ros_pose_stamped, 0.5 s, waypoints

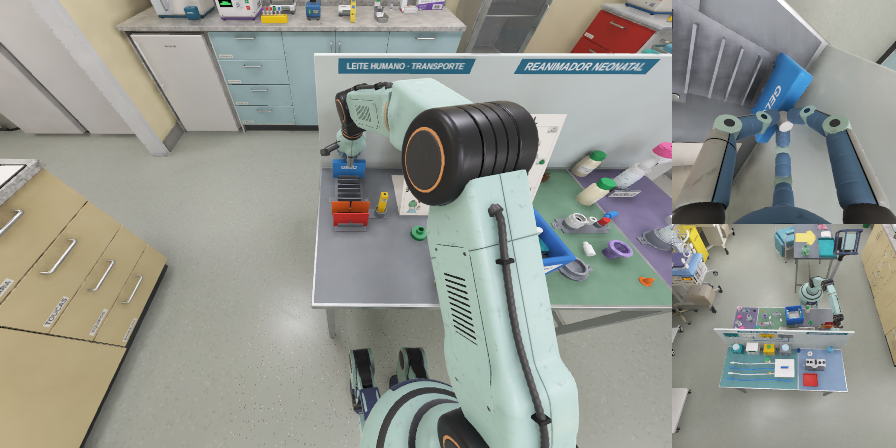R 675 129 97, 41 -3 -91, 91 -5 41, 12, tips 0 -14 145, 13 5 145, -13 6 145. Base. Head -3 55. Camera 51 206 593, 57 -3 -82, -5 -100 0
pose: {position: {x: 0.6754, y: 0.1294, z: 0.0968}, orientation: {x: 0.709, y: 0.674, z: 0.141, w: 0.153}}
gripper: {position: 0.0122}
thumb: {thumb_x: 0.0000, thumb_y: -0.0139, thumb_z: 0.1448}
index: {index_x: 0.0126, index_y: 0.0054, index_z: 0.1450}
middle: {middle_x: -0.0134, middle_y: 0.0060, middle_z: 0.1451}
base: {forward: 0.0000, left: 0.0000, turn_left: 0.000}
head: {pan: -0.050, tilt: 0.958}

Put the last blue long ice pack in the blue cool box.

pose: {position: {x: 0.6724, y: 0.1265, z: 0.1489}, orientation: {x: 0.709, y: 0.674, z: 0.141, w: 0.153}}
gripper: {position: 0.0000}
thumb: {thumb_x: 0.0000, thumb_y: -0.0013, thumb_z: 0.1383}
index: {index_x: -0.0070, index_y: -0.0036, index_z: 0.1331}
middle: {middle_x: 0.0066, middle_y: -0.0040, middle_z: 0.1340}
base: {forward: -0.0007, left: 0.0000, turn_left: 0.000}
